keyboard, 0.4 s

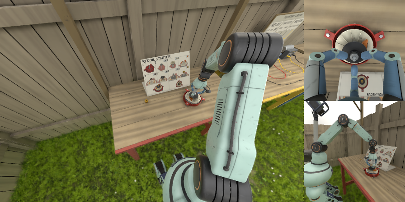R 341 613 529, 0 100 1, -98 -1 18, 36, tips 0 -26 132, 23 13 132, -22 13 133. Base. Camera 1492, 0 81 59, 100 0 0

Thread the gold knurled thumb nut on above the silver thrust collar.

> a71 r24 s9 i10 q6 l3
